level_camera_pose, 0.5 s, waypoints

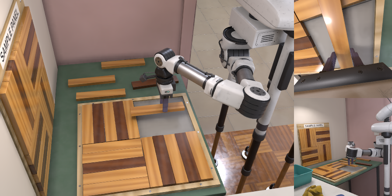R 73 905 971, 1 99 -11, -16 11 98, 44. Base. Camera 977, 0 67 75, 100 0 0
R518726493501599489484511598044 B500500500

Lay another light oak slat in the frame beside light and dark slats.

R527729473502599486484514598035
